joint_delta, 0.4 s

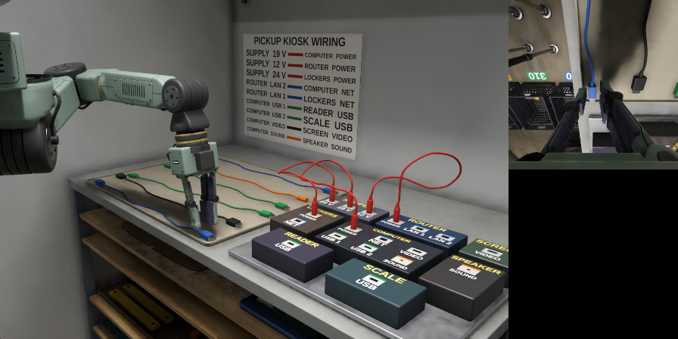R joints -60 98 82 141 77 79 -171, 523 -104 847, 0 -18 -98, 100 0 0, 22. Torso joints 614. Base. Camera 6 -833 1207, 64 71 -28, 74 -67 -1

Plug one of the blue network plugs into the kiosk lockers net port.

R500492528502527488501500
